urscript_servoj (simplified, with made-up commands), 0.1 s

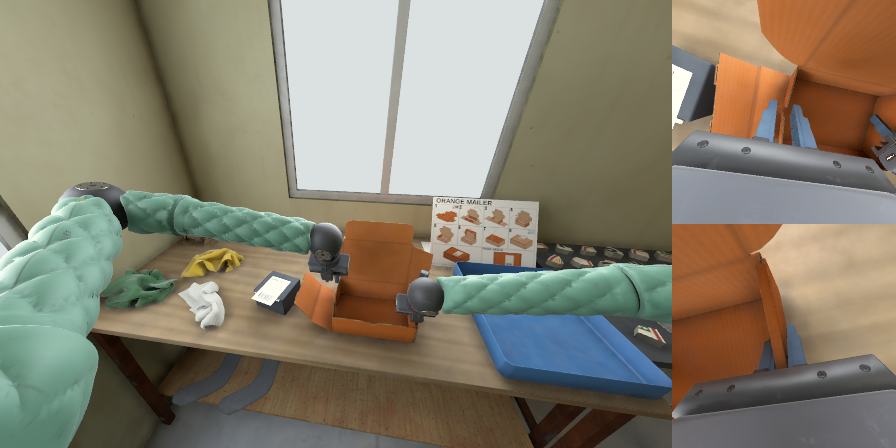R joints 92 37 -115 121 -134 67 -88, 704 -74 24, 50 5 -87, 11 -99 0, 10. L joints 97 51 -106 129 64 -77 -93, 668 180 139, 38 3 -92, 9 -100 0, 20. Torso joints 642. Base. Camera 147 23 629, 85 23 -48, 26 -96 0
right: servoj([1.6126, 0.6490, -2.0093, 2.1136, -2.3369, 1.1647, -1.5333])
right: rq_move(232)
left: servoj([1.6962, 0.8970, -1.8418, 2.2436, 1.1177, -1.3460, -1.6269])
left: rq_move(208)
set_torso([0.642])
set_base([0.000, 0.000, 0.0000])

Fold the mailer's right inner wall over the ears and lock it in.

right: servoj([1.5832, 0.6439, -2.0219, 2.1054, -2.4144, 1.1609, -1.4935])
right: rq_move(237)
left: servoj([1.7457, 0.9792, -1.8262, 2.2164, 1.4294, -1.3901, -1.7926])
set_torso([0.640])
set_base([0.000, 0.000, -0.0006])
